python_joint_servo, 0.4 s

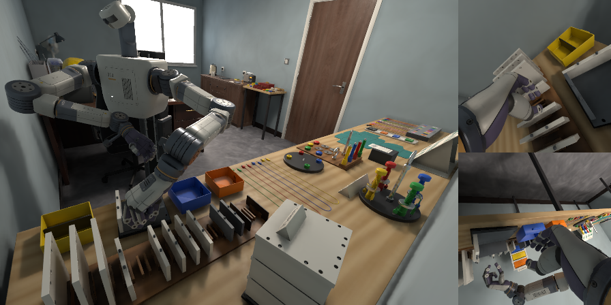R joints 81 -2 -116 119 -3 -51 -37, 341 239 910, 73 68 1, -48 52 -71, 27, tips 15 26 125, 21 67 125, 4 68 125, -12 69 122, -28 71 109. L joints 67 63 -64 67 104 -63 -45, 618 453 905, -1 0 -100, -76 65 1, 17, tips 15 -31 124, 24 -63 125, 6 -63 125, -10 -40 66, -21 -39 59. Torso joints 659. Base. Camera 956 738 1314, -87 -21 -44, -27 96 8
right.servo_j([1.406, -0.027, -2.024, 2.071, -0.051, -0.896, -0.637])
right.gripper.move(0.027)
right.move_thumb(0.015, 0.026, 0.125)
right.move_index(0.021, 0.067, 0.125)
right.move_middle(0.004, 0.068, 0.125)
right.move_ring(-0.012, 0.069, 0.122)
right.move_little(-0.028, 0.071, 0.109)
left.servo_j([1.166, 1.101, -1.117, 1.168, 1.807, -1.100, -0.781])
left.gripper.move(0.017)
left.move_thumb(0.015, -0.031, 0.124)
left.move_index(0.024, -0.063, 0.125)
left.move_middle(0.006, -0.063, 0.125)
left.move_ring(-0.010, -0.040, 0.066)
left.move_little(-0.021, -0.039, 0.059)
torso.move(0.659)
base.move(0.000, 0.000, 0.000)

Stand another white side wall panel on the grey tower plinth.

right.servo_j([1.405, -0.027, -2.024, 2.072, -0.053, -0.897, -0.638])
right.move_index(0.021, 0.068, 0.126)
right.move_middle(0.004, 0.068, 0.124)
right.move_little(-0.027, 0.071, 0.109)
left.servo_j([1.165, 0.997, -1.077, 0.862, 1.835, -1.140, -0.987])
left.move_middle(0.005, -0.062, 0.125)
